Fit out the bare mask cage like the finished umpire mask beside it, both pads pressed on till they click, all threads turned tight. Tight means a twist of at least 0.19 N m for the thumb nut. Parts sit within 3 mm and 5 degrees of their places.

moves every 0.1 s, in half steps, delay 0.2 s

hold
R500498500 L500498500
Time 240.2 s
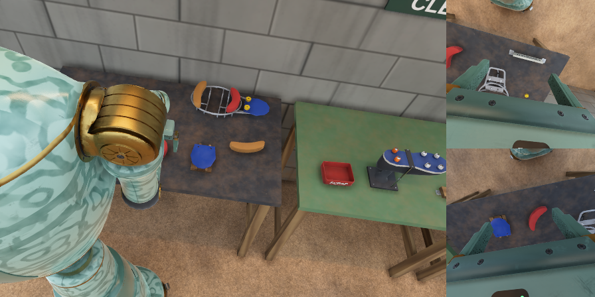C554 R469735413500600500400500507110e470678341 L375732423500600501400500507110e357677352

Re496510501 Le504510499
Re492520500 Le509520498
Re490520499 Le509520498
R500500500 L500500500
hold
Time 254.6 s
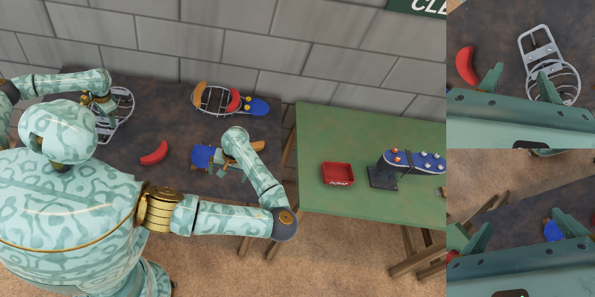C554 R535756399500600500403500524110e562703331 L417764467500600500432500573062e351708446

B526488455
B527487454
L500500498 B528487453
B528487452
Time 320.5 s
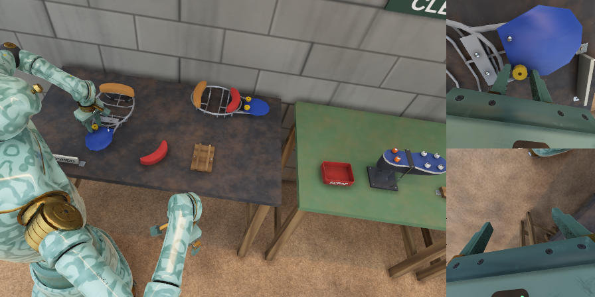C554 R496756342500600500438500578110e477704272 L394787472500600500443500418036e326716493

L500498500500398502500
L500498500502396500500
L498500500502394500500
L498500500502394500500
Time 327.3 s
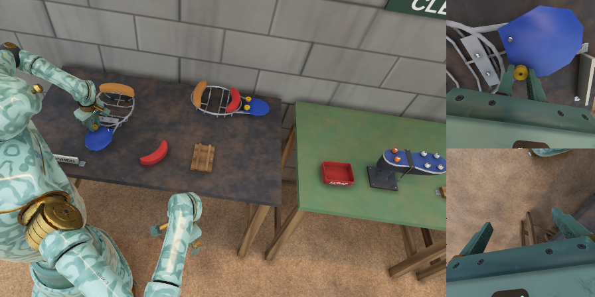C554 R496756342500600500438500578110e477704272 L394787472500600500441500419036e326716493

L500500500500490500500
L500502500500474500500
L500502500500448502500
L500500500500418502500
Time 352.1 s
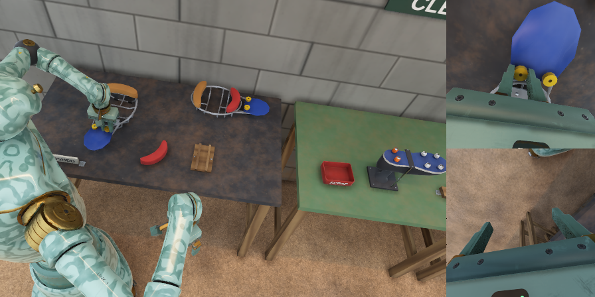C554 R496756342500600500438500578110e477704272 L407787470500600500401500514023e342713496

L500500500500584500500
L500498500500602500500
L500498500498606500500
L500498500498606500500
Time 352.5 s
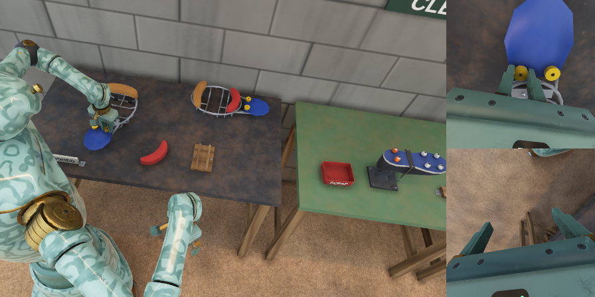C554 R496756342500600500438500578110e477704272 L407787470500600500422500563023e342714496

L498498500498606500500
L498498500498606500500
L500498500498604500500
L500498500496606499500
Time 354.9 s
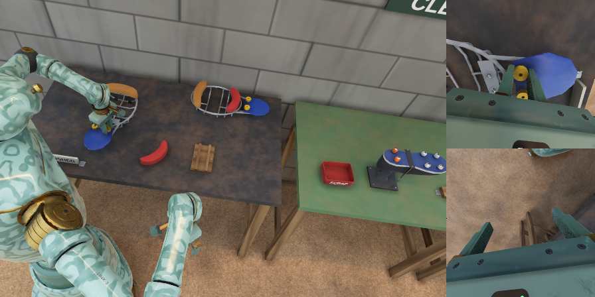C554 R496756342500600500438500578110e477704272 L407787471500600501437501422023e340721494

hold
L500498498498500501513
hold
hold
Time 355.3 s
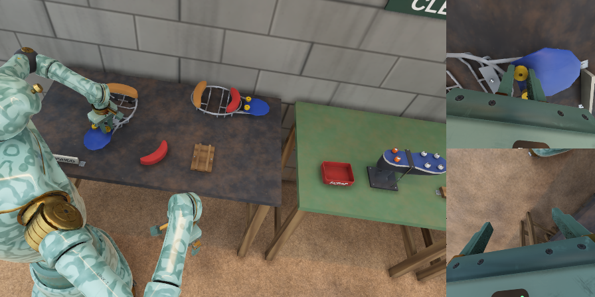C554 R496756342500600500438500578110e477704272 L407787470500600500436500423026e340721494

hold
L500500500500496500500
L500500502500482500500
L501500502500464500500
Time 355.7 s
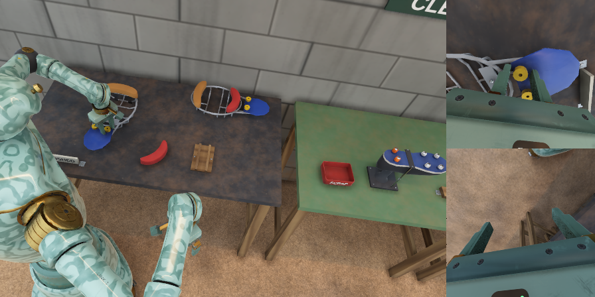C554 R496756342500600500438500578110e477704272 L407787470500600500436499423036e340720494

L502500500502436500500
L500498500502412500500
L498498500502400500500
L498500500500396500500
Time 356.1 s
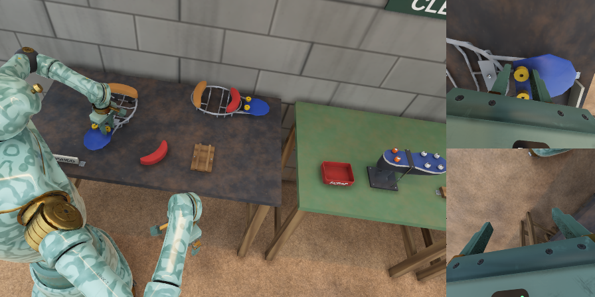C554 R496756342500600500438500578110e477704272 L408787471500600500469500405036e340720494

L500500500500400500500
L500500500502400500500
L500498500502396500500
L498498500502396500500e503488503
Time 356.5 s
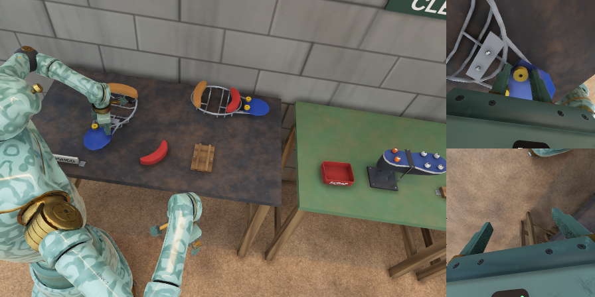C554 R496756342500600500438500578110e477704272 L408787471500600500544500410036e340719494

L498500500500400500500
L500500500500400500500
L500500500501398502500
L500498498501398502500
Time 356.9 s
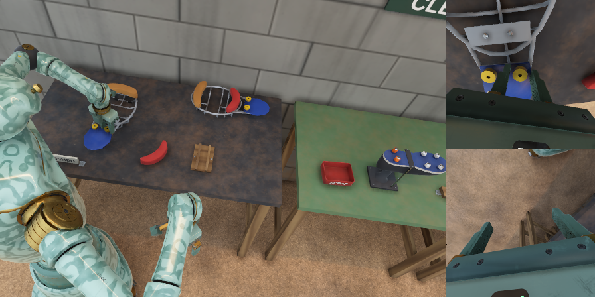C554 R496756342500600500438500578110e477704272 L408787471501600500597499477036e341717495

L498498500500398500500
L498500500500398500500
L500500500502398500500
L500498500502398500500
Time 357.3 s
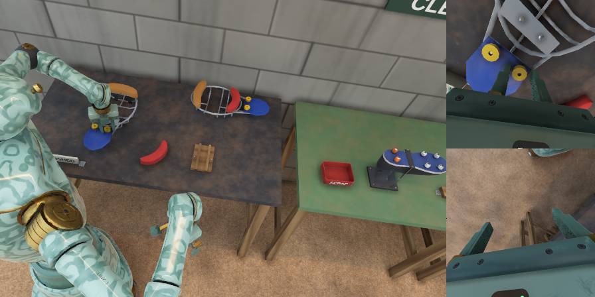C554 R496756342500600500438500578110e477704272 L407787471500600500585500553036e341716495

L500498500500398500500
L498500500500398500500
L498500500500398502500
L500498500500398502500
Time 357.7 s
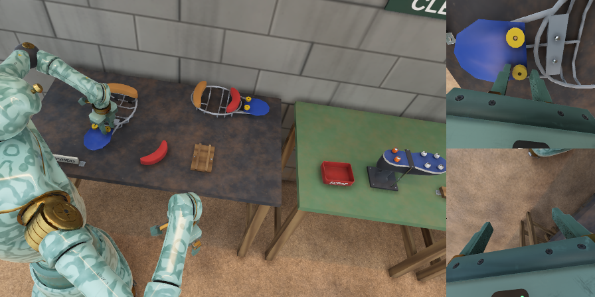C554 R496756342500600500438500578110e477704272 L408787471500600500523500597036e341716495

L500498498502400500500
L500500498502400500500
L500500500500398500500
L500500500500398500500
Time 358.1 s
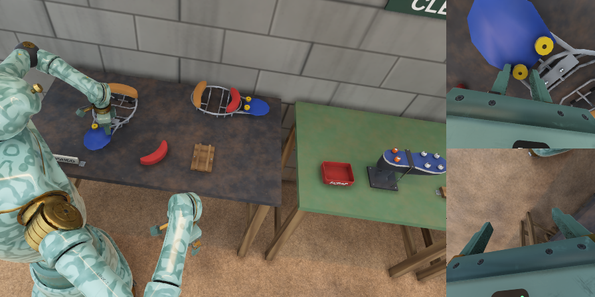C554 R496756342500600500438500578110e477704272 L408787471500600500448500585036e342715496

L498500500502396500500e503488503
L498498500502406500500
L500498500500442500500
L500500500500480500500
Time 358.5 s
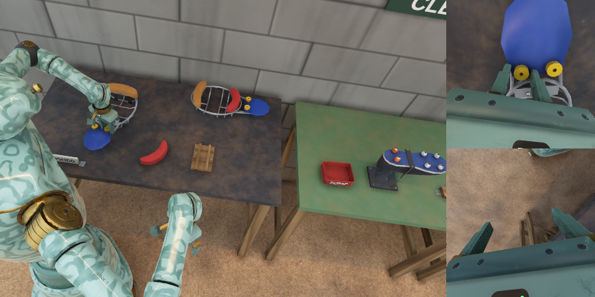C554 R496756342500600500438500578110e477704272 L408787471500600500403500526036e342713496

hold
hold
L498498500500500500479
hold
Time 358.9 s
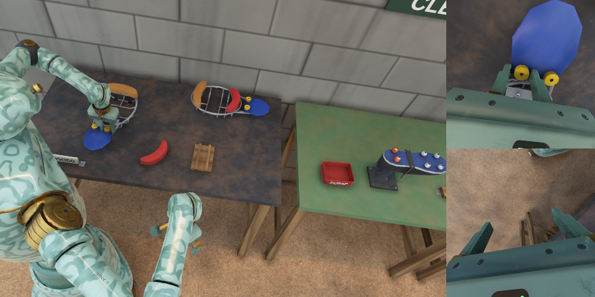C554 R496756342500600500438500578110e477704272 L408787471500600500401500517036e343713496

hold
hold
L500498500500508500500
L500498500500546500500
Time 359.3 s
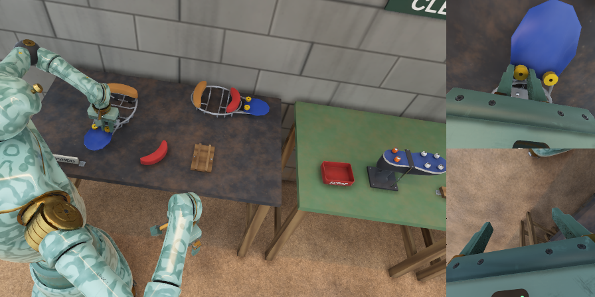C554 R496756342500600500438500578110e477704272 L408787471500600500401500517025e342713496

L500498500498586500500
L500498500498602500500
L500498500498602500500
L500498500498606500500
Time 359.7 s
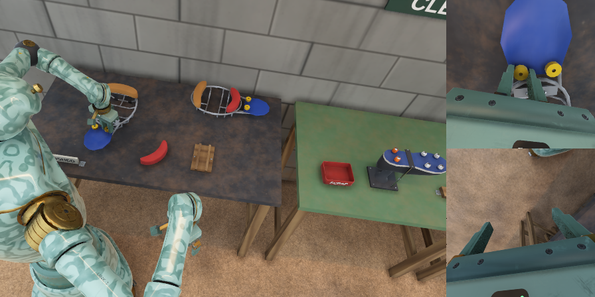C554 R496756342500600500438500578110e477704272 L408787471500600500424500565025e342714496

L498498500498604500500
L498498500498604500500
L500498500498606500500
L500498500498606500500
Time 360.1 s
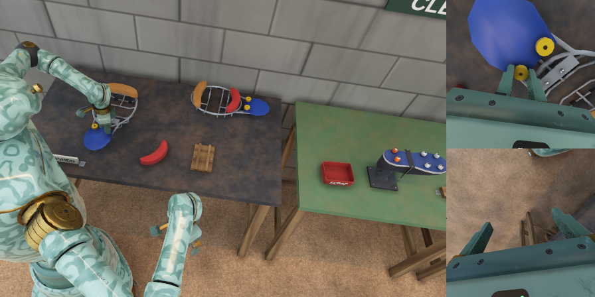C554 R496756342500600500438500578110e477704272 L407787471500600501504499600025e342715495

L500500500498604500500
L500498500498606500500
L500498500498604500500
L498498500498606500500
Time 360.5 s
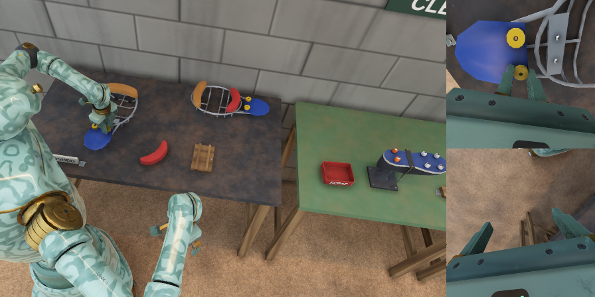C554 R496756342500600500438500578110e477704272 L408787471500600501575499566025e341716495

L498498500498606500500
L500498500498606500500
L500498500498604500500
L500498500500606500500
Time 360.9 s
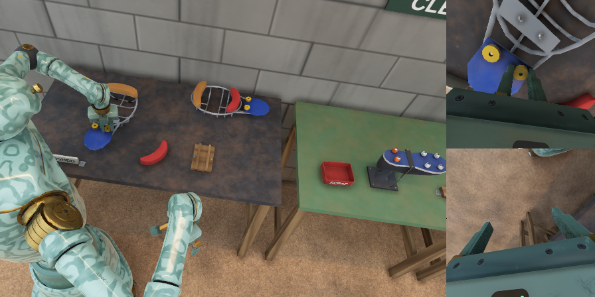C554 R496756342500600500438500578110e477704272 L408787471500600500600500502025e341718495

L500498500500606500500
L500498500498606500500e502498500
L500498500498606500500
L500498498498604500500
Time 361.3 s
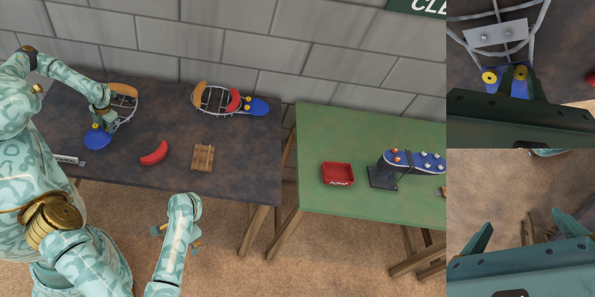C554 R496756342500600500438500578110e477704272 L408787471500600500571500429025e341718495

L499498498498604500500
L499498498498606500500
L499498498496606499500
L499498498496606499500
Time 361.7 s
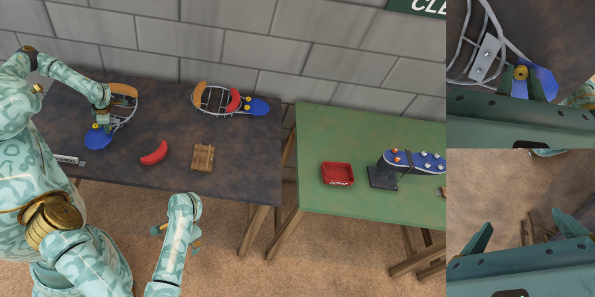C554 R496756342500600500438500578110e477704272 L408787471500600501488501401025e341719494

L500498498498596500500
L500498498498560500500
hold
hold
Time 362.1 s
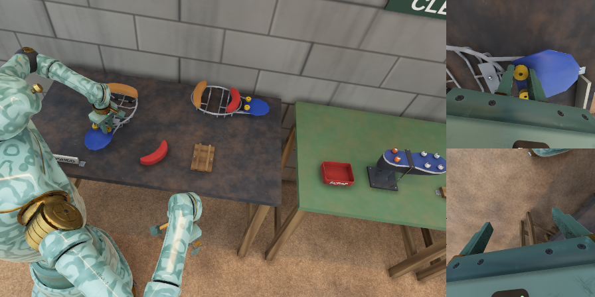C554 R496756342500600500438500578110e477704272 L408787471500600501437501422025e340721494

hold
L499498498498500500512
hold
hold
hold
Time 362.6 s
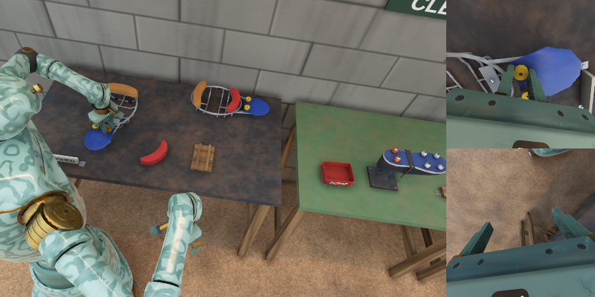C554 R496756342500600500438500578110e477704272 L408787471501600500436500423037e340720494

L498500501500492502500
L498500501500476502500
L498500500502450500500
L498500500502420500500
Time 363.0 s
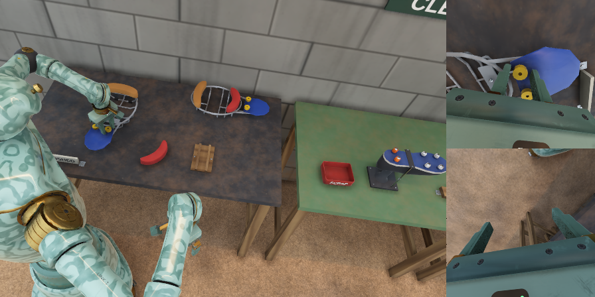C554 R496756342500600500438500578110e477704272 L407787471500600499443499418037e340720494

L498500500502404500500
L498500500500400500500
L500498500500398500500
L500498500502398500500
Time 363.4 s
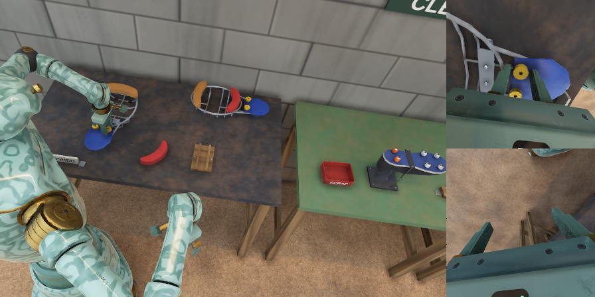C554 R496756342500600500438500578110e477704272 L407787471500600500508500400037e340720494

L500500500502398500500
L498500500502398500500
L498500500500398500500
L500498500500398500500e505488503
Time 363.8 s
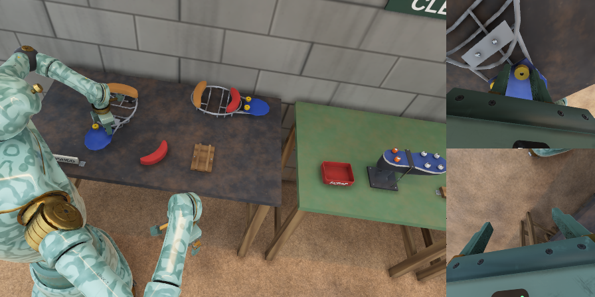C554 R496756342500600500438500578110e477704272 L407787471500600500569500427037e340719495

L500498500501400502500
L500498500501398502500
L498500500500398500500
L498500500500398500500
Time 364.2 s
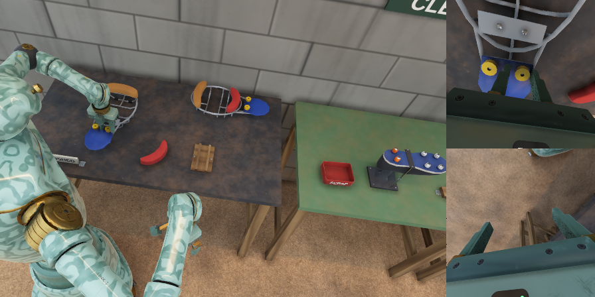C554 R496756342500600500438500578110e477704272 L407787471500600500600500497037e341717495

L500500500502398500500
L500500500502398500500
L500498498500398500500
L498498500500400500500
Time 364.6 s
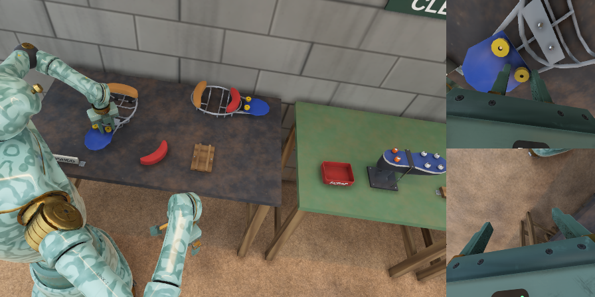C554 R496756342500600500438500578110e477704272 L407787471500600500572500569037e341716495

L498500500500400502500
L500500500501398502500
L500498500502396500500
L500498500500396500500
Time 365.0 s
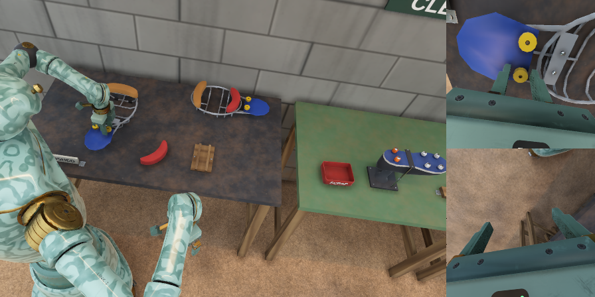C554 R496756342500600500438500578110e477704272 L407787471500600500504500600037e341715495

L500500500500398500500
L500500500502398500500
L500498500502398500500
L499498498500400500500
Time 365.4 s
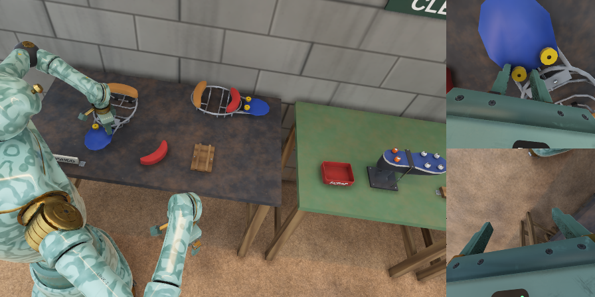C554 R496756342500600500438500578110e477704272 L407787471500600500432500573037e342715496

L498500500500424500500
L498500500500462500500
hold
hold
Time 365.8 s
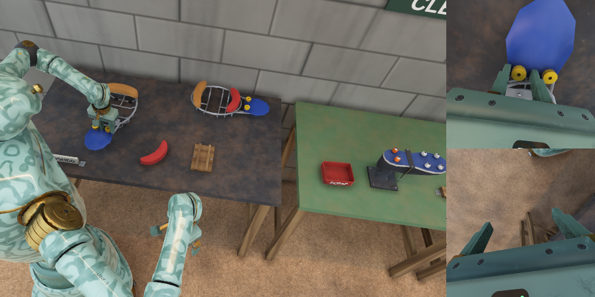C554 R496756342500600500438500578110e477704272 L407787471500600500401500517037e342714496

hold
L504500501
L506500501500500500478
L504498501
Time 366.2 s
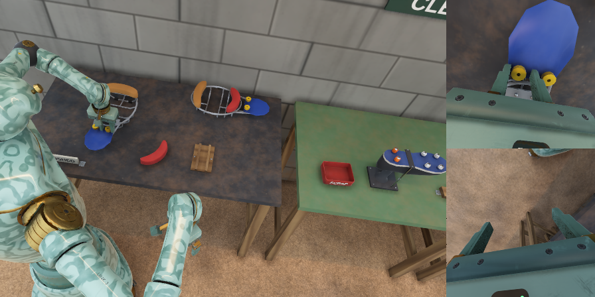C554 R496756342500600500438500578110e477704272 L407787471500600500401500517037e342714496

L502498500
hold
L500498500500508500500
L500498500500546500500
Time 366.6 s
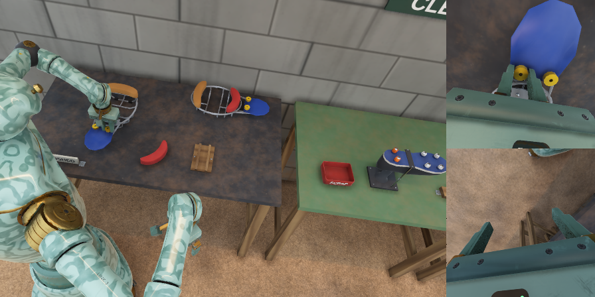C554 R496756342500600500438500578110e477704272 L408787471500600500401500517025e342714496

L500498500500586500500
L500498500498600500500
L500498500498602500500e500498500
L500498500498606500500
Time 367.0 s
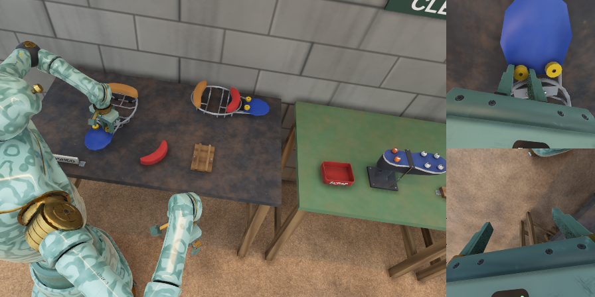C554 R496756342500600500438500578110e477704272 L408787471500600500424500564025e342715496

L500498500499606498500
L498498500499606498500
L498498500498604500500
L500500500498604500500
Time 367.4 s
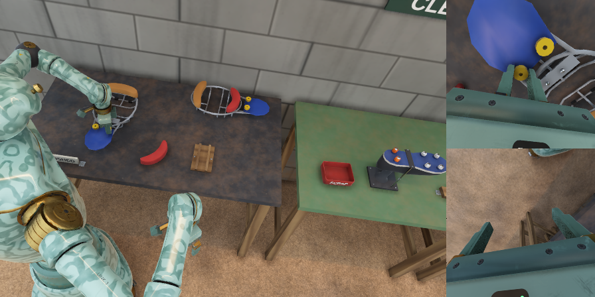C554 R496756342500600500438500578110e477704272 L408787471500600501504499600025e342715495

L500498500498606500500
L500498502498606500500
L500498500498606500500
L498498500498604500500
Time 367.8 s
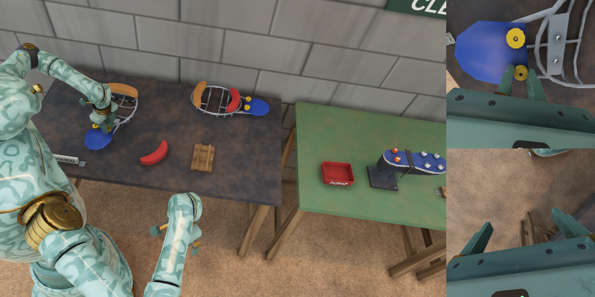C554 R496756342500600500438500578110e477704272 L408787471500600501568499573025e342717495

L498498500498606500500
L500498500498606501500
L500498500498606501500
L498498500498604500500
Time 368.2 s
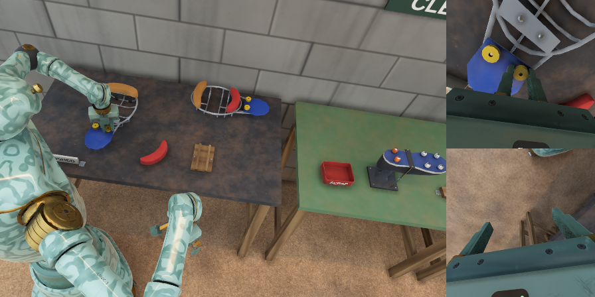C554 R496756342500600500438500578110e477704272 L408787471500600500600500501025e341718495

L498498500500604500500
L500498500500604500500
L500498498498606500500
L500498498498606500500e502498500
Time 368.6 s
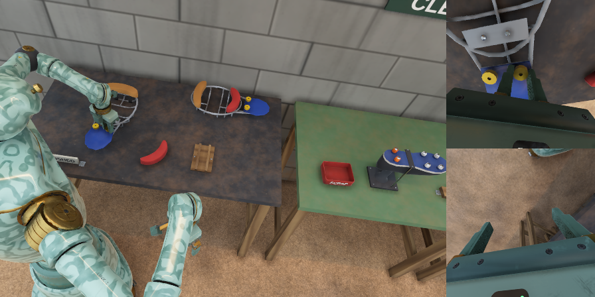C554 R496756342500600500438500578110e477704272 L408787471500600500563500422025e341719494

L500498498498604500500
L500498498498604500500
L499498498498604500500
L499498498496604499500
